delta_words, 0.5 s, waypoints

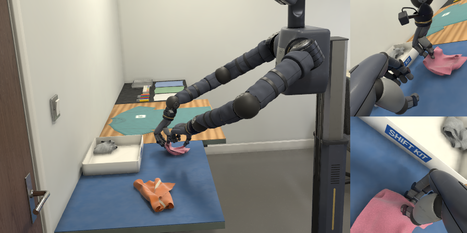R -87 708 2062, 27 96 -4, -96 27 0, 0, tips 15 38 124, 20 52 125, 4 52 126, -13 47 122, -28 49 109. L -3 626 1862, -12 89 43, 66 40 -64, 29, tips 15 -27 124, 21 -70 125, 4 -71 125, -12 -71 121, -27 -73 109. Base. Camera 748, -1 26 97, 100 6 0

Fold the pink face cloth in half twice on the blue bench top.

R right 5 up 12 near 19 tipnear 3 tipleft 7t502516494i499490496m501494497r500500500l500501500 L left 24 down 8 away 3 tipaway 5 ccw 12 tipright 15 open 3t500503500i500500500m500500500r500500500l500500500 B500500500
